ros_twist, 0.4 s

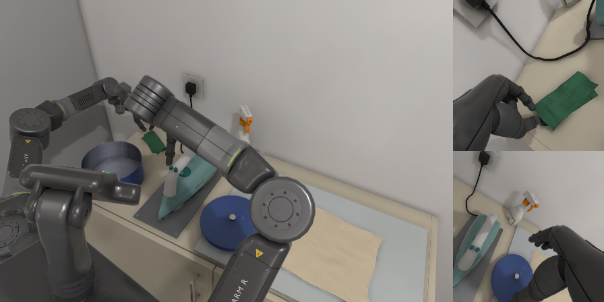R 430 81 298, 0 0 -100, 100 0 0, 96, tips 15 -12 123, 21 106 124, 4 106 125, -13 107 122, -28 104 102. L 644 480 28, 3 -2 -100, -88 47 -4, 0, tips 16 -38 125, 21 -61 126, 6 -44 66, -10 -41 58, -21 -40 53. Camera -12 -327 836, 62 41 -68, 58 -81 4

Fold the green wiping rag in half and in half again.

right_twist: {linear: {x: 0.000, y: 0.000, z: 0.000}, angular: {x: 0.00, y: 0.00, z: 0.00}}
right_gripper: {position: 0.096}
right_thumb: {thumb_x: 0.000, thumb_y: 0.000, thumb_z: 0.000}
right_index: {index_x: 0.000, index_y: 0.000, index_z: 0.000}
right_middle: {middle_x: 0.000, middle_y: 0.000, middle_z: 0.000}
right_ring: {ring_x: 0.000, ring_y: 0.000, ring_z: 0.000}
right_little: {little_x: 0.000, little_y: 0.000, little_z: 0.000}
left_twist: {linear: {x: -0.003, y: -0.001, z: -0.035}, angular: {x: 0.00, y: -0.02, z: -0.03}}
left_gripper: {position: 0.000}
left_thumb: {thumb_x: 0.000, thumb_y: 0.000, thumb_z: 0.000}
left_index: {index_x: 0.000, index_y: 0.000, index_z: 0.000}
left_middle: {middle_x: 0.000, middle_y: 0.000, middle_z: 0.000}
left_ring: {ring_x: 0.000, ring_y: 0.000, ring_z: 0.000}
left_little: {little_x: 0.000, little_y: 0.000, little_z: 0.000}
